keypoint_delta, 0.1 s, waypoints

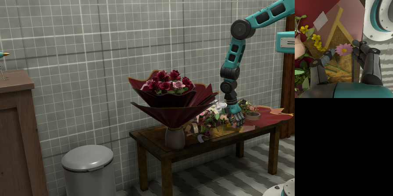R 462 570 1490, 19 98 1, 45 -8 -89, 43, tips 0 -29 122, 19 26 123, 0 29 123, -19 26 123. Camera 604, -1 25 97, 100 6 0

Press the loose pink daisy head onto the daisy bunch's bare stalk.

R504483503502499490473506508t500502500i500500500m500497500r500500500
